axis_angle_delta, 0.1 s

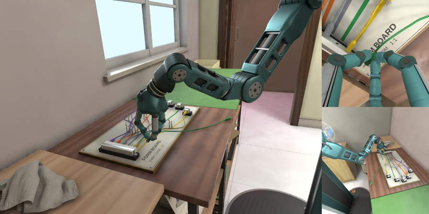R 403 416 70, 9 2 -100, -93 -36 -10, 6, tips 0 -16 152, 7 4 151, -7 4 150. Base. Camera 11 852 400, 58 -73 -37, -80 -60 -7

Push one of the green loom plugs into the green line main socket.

position: 4.8 1.0 -0.6; rotation: 0.33 -0.93 0.14 1.7; gripper: 0.0; thumb: 0.0 0.5 -0.2; index: -0.4 -0.2 -0.2; middle: 0.3 -0.1 -0.1
base: 0.0 0.0 0.0
